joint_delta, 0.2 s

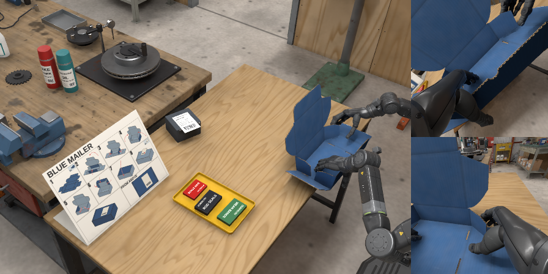R joints 28 34 -27 102 41 -55 56, 547 -146 856, 12 63 -77, 98 -19 0, 64, tips 15 12 126, 20 90 126, 4 92 126, -13 91 121, -27 93 108. L joints 37 27 -50 110 20 -78 40, 479 77 814, 5 -1 -100, -96 27 -5, 96, tips 15 7 123, 21 -106 124, 4 -105 125, -13 -107 122, -28 -104 102. Torso joints 283. Base. Camera 208 1316 2093, 43 -60 -68, -81 -59 0

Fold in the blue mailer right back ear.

R482450492558377443601514t500488499i501505498m500502500r500503500l500503499 L501497498488516490496486t501500500i500500500m500515502r500500500l500500499 B500500500
